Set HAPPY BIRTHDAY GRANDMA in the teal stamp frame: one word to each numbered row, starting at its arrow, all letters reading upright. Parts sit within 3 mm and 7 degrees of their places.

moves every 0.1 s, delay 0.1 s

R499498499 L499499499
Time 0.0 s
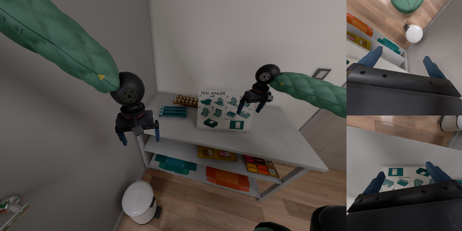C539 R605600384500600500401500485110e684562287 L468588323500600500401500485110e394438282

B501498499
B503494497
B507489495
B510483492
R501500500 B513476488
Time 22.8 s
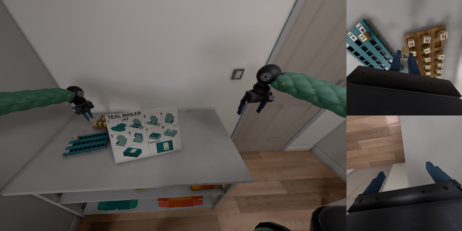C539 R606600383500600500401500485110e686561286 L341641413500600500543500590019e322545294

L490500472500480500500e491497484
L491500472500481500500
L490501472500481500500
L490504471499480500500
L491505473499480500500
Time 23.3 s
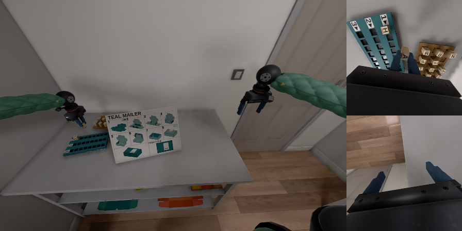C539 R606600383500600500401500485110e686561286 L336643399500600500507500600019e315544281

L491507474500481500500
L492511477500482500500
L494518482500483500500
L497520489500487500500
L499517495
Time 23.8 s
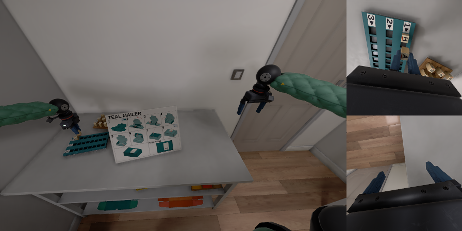C539 R606600384500600500401500485110e686561287 L332651389500600500476500597019e312547274

L500511498
L500504499
hold
hold
hold
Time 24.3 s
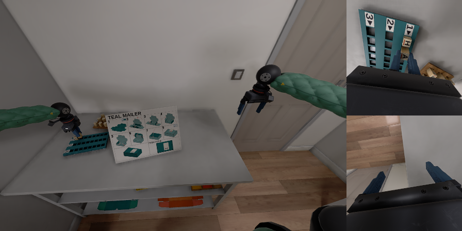C539 R606600383500600500401500485110e686561286 L332654389500600500475500597019e312549274

hold
hold
L501499500e504498509
hold
hold
hold
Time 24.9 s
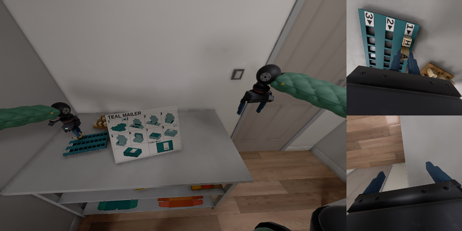C539 R606599384500600500401500485110e686561286 L332654389500600500475500597019e312547274

hold
L500502499
L499506498
L499508499
L500507499
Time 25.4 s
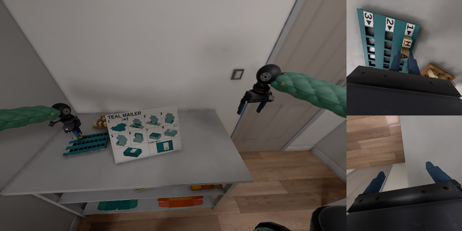C539 R606599384500600500401500485110e686561286 L332656389500600500475500597019e312548275

L500507499
L500507499
L500504499
hold
hold
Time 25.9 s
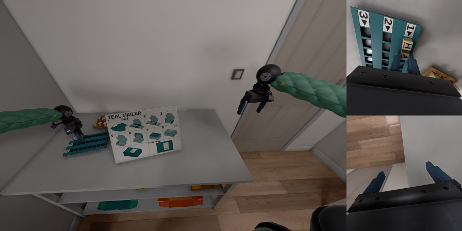C539 R606599384500600500401500485110e686561286 L332659389500600500475500597019e313549276

hold
L500498499500500500514
hold
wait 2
L500498499
L500491499
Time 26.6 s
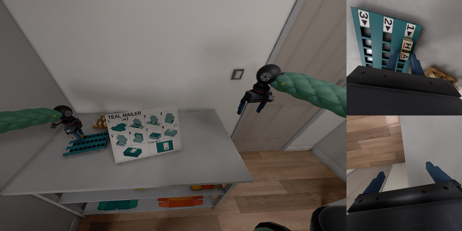C539 R606599384500600500401500485110e686561286 L332659389500600499475500597033e313549276

L500483500
L504474506501502500500
L509470514500506500500
L517475528500512500500e515491533
L524483540500516500500
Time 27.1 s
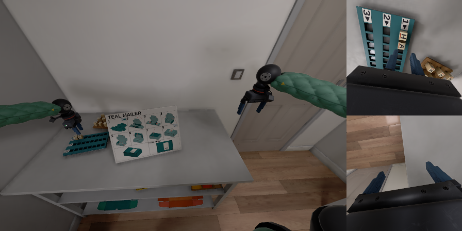C539 R606599384500600500401500485110e686561287 L336648396500600500484500599033e315545280

L528492546500518500500
L528500547500519500500
L525507544500518500500
L522513538500516500500
L514521524501510500500
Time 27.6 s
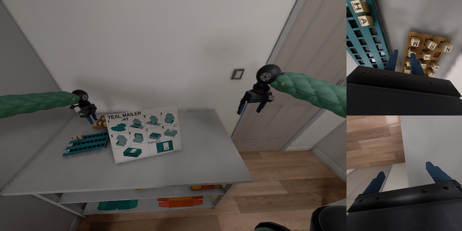C539 R606600383500600500401500485110e685561286 L349649419500600499517501599033e327548302

L507526511501505500500
L501523502
L499516499e509510511
L499507499
L500501499
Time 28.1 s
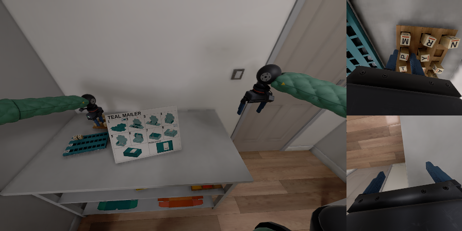C539 R606600383500600500401500485110e686561285 L351660422500600500521500598033e331553307

hold
hold
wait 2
L498499498
hold
hold
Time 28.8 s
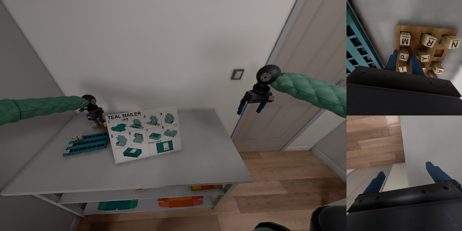C539 R606600383500600500401500485110e685561286 L351660422500600500521500598033e331553307

hold
L499499499500500500479
hold
hold
hold
hold
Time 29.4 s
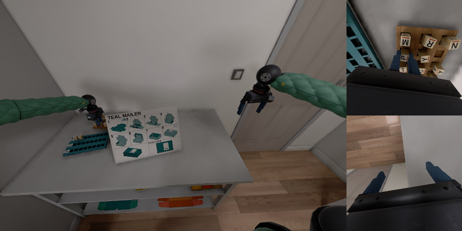C539 R606600383500600500401500485110e685561286 L351660422500600500521500598019e331553307

hold
L500494498
L500487498500500500490
L499480499500503500500
L499476499500507500500
L499477498500512500500
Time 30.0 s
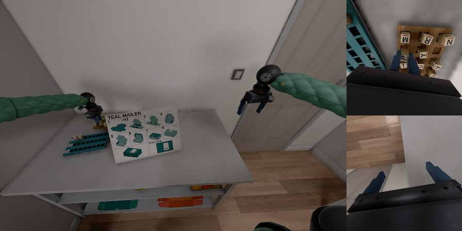C539 R606600383500600500401500485110e686561285 L351653422500600500526500597019e330550306

L498483497500517500500
L498488496500519500500
L497489495500519500500
L497490493500519500500
L496491491500519499500
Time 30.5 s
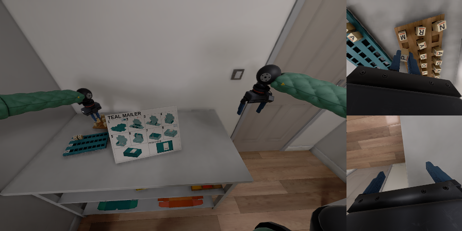C539 R606600383500600500401500485110e685561286 L350646420500600500556500583019e327548303

L496493490500519499500e499499498
L495493490500519500500
L496494490500519500500
L496495490500519500500
L495496489500519500500
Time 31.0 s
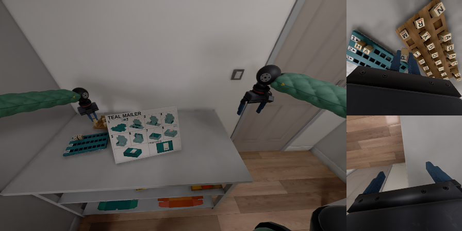C539 R606600383500600500401500485110e686561286 L348644416500600500581500558019e324547298

L495496489500519500500
L496496489500519500500
L496496489500519500500
L495497489500519500500
L496497489500519500500
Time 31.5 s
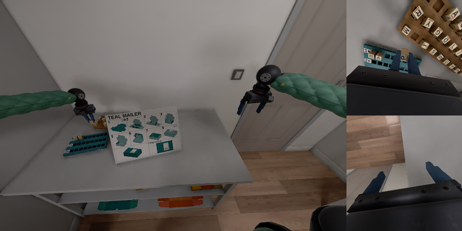C539 R606600383500600500401500485110e686561286 L346643410500600500597500526019e321547292

L496498489500520500500e499501498
L495498489500519500500e499501498
L496498489500519499500e499503499
L496499489500519499500e499503499
L495499489500519500500
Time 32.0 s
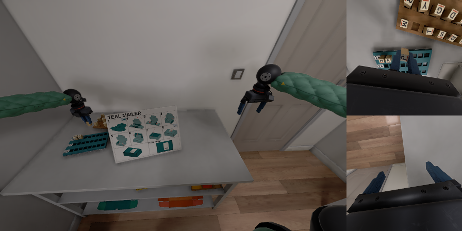C539 R606600383500600500401500485110e686561286 L344642405500600500599500490019e318546287

L495500489500519500500
L496500489500519500500
L496500489500519500500
L495500489500519500500
L495501488500520500500
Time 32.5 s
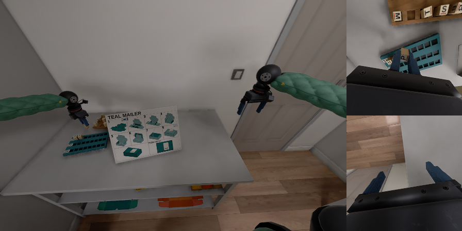C539 R606600383500600500401500485110e686561286 L342642400500600500590500456019e315547282

L496501489500520500500
L496501489500519500500e500499500
L496502489500519500500
L496502490500519500500
L496504490500519500500
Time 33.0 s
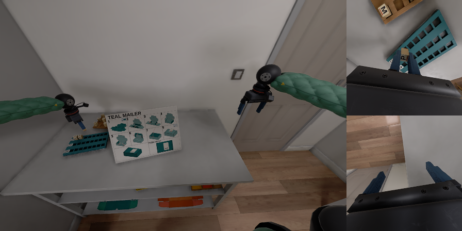C539 R606600383500600500401500485110e686561286 L340644395500600500568500427019e313547277

L496504490500519500500
L496505490500519500500
L497506492500519500500
L498508494500519500500
L499512495500519500500
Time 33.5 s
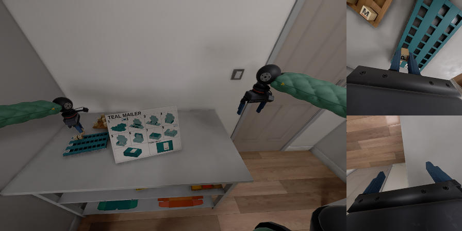C539 R606600384500600500401500485110e686561286 L338648391500600500538500407019e312550274

L499514496500514500500
L500514498500507500500
L500510499
L500504499
L500500499500500500500
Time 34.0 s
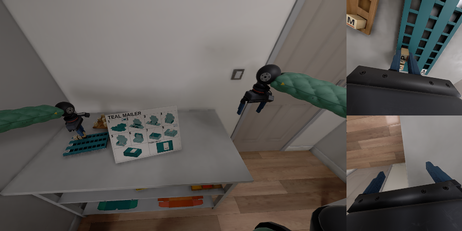C539 R606600384500600500401500485110e686561286 L338654390500600500525500403019e312552275

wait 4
L501498500
hold
hold
hold
L500503498e504501508
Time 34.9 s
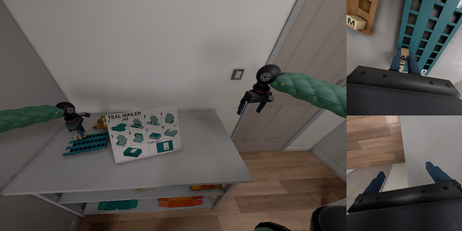C539 R606600384500600500401500485110e686561286 L338654390500600500525500403019e312552275

L501507499e504501509
L501508499e504503511
L500507499
L499507499
L499507499
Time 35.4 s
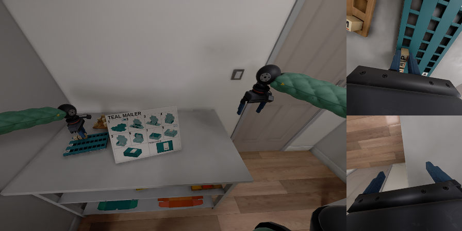C539 R606600384500600500401500485110e686561286 L338659390500600500525500403019e313553277

L500503499
hold
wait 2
L500499499500500500510
L500499499500500500509
hold
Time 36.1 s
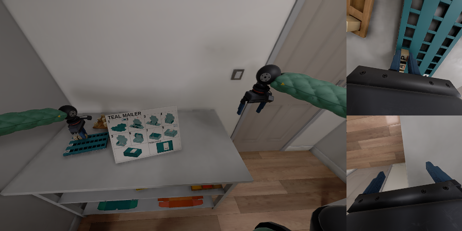C539 R606600384500600500401500485110e686561286 L338660390500600500525500403021e313554277

hold
L500494499
L500487499
L503479501500498500500
L508473505500495500500
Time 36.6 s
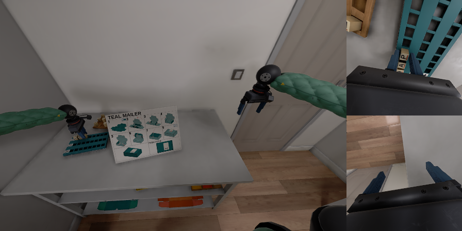C539 R606600383500600500401500485110e686561286 L339657390500600500526500403028e313552276

L516474510500491500500
L524481515500486500500e511493524
L529487519500482500500e514495530
L531492520500481500500e515497530
L532495519500481500500e517499533
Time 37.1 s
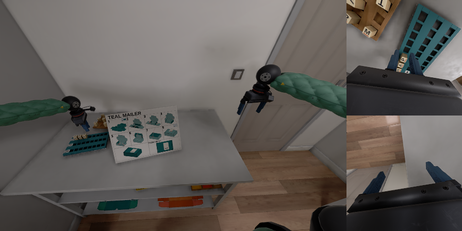C539 R606600384500600500401500485110e685561286 L350647398500600500548500412028e317548285

L531497519500482500500
L531497520501481500500
L530498519501481500500
L531499519500481500500
L531499519500482500500
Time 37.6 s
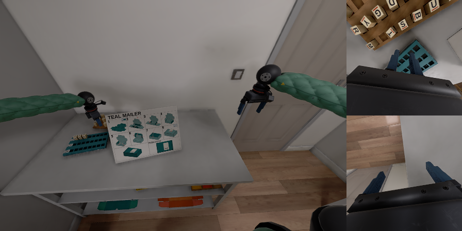C539 R606600383500600500401500485110e685561286 L366646409500600500575500434028e325548299

L531499520500482500500e524500533
L530499520501482500500
L530498520501482500500
L530499520500481500500
L531501519500481500500
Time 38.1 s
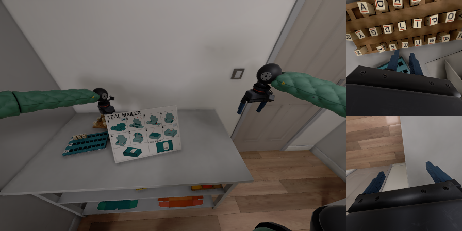C539 R606599383500600500401500485110e685561286 L383645420500600500593500463028e335547312

L531503519501481500500
L530505519501481500500
L528509519500482500500e531509530
L523515515500485499500e528511526
L513523508501491500500
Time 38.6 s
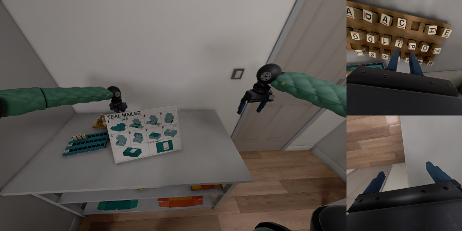C539 R606600383500600500401500485110e685561286 L399650431500600499600500496028e347550325

L504525502
L501519500
L499510499
hold
L500499499
